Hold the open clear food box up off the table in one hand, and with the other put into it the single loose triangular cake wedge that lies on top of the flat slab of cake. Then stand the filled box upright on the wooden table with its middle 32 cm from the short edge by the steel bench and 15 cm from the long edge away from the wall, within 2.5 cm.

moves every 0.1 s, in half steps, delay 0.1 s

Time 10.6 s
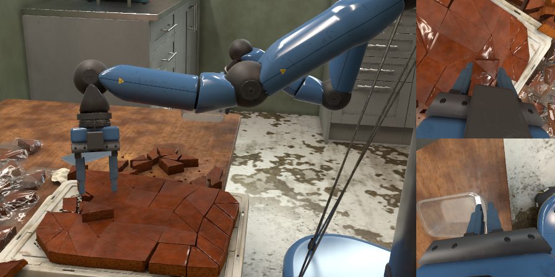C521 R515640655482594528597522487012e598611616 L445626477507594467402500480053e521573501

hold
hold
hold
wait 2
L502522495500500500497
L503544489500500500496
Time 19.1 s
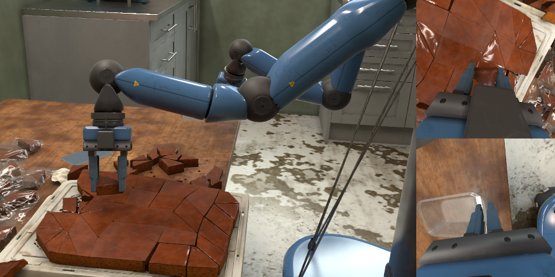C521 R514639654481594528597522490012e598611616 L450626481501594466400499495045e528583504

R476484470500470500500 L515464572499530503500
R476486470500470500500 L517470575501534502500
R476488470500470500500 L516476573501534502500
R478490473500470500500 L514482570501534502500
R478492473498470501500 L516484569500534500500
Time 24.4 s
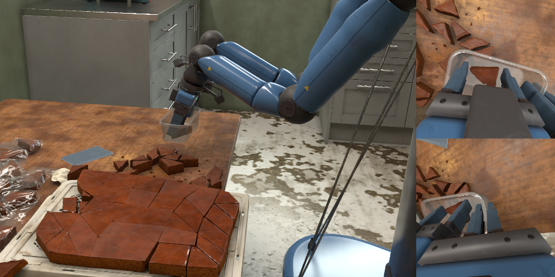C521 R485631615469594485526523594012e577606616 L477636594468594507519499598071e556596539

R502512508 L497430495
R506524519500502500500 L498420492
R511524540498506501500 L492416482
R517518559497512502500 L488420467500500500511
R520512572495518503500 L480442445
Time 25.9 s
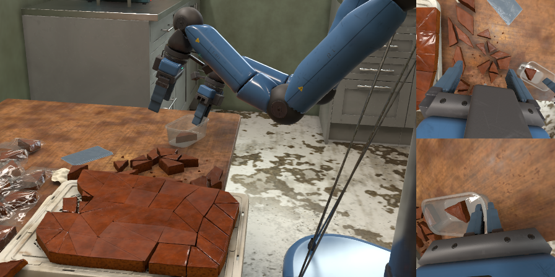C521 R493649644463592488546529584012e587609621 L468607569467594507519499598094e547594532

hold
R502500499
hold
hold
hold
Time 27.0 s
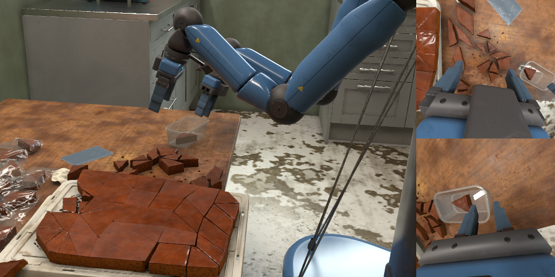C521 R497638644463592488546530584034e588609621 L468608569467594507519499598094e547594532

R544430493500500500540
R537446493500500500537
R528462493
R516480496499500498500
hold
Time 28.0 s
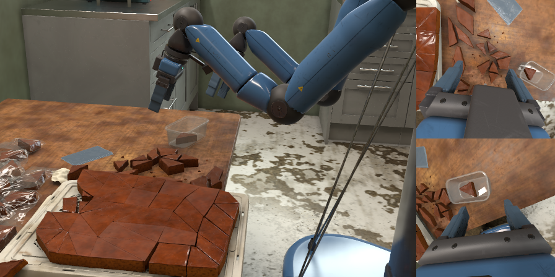C521 R507623642463592488546530584075e591610621 L468607569467594507519499598094e547594532

hold
hold
hold
hold
hold
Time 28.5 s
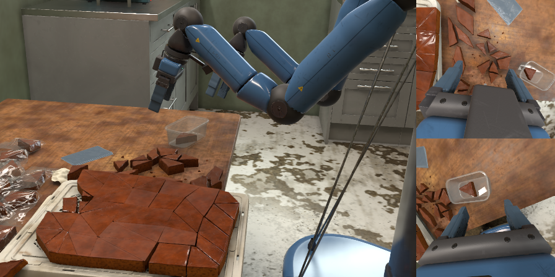C521 R507623642463592488546530584075e591610621 L468607569467594507519499598094e547594532

done
